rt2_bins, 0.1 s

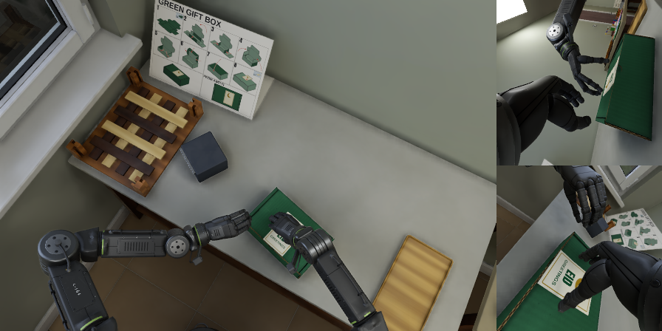R 555 36 99, 8 -3 -100, 26 97 -1, 81, tips 13 -10 103, 18 85 105, 3 89 105, -11 90 102, -24 88 86. L 528 156 120, 79 -22 -58, -25 75 -61, 26, tips 12 -20 104, 17 -58 105, 3 -59 105, -10 -59 102, -23 -61 92. Base. Camera 263 -15 1316, 33 19 -93, 50 -87 0

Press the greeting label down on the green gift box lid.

0 130 128 128 129 131 129 0 128 128 128 128 128 128 128 128 128 128 128 128 128 128 128 125 122 125 116 131 135 172 128 128 128 128 128 128 128 128 128 128 128 128 128 128 128 128 128 128
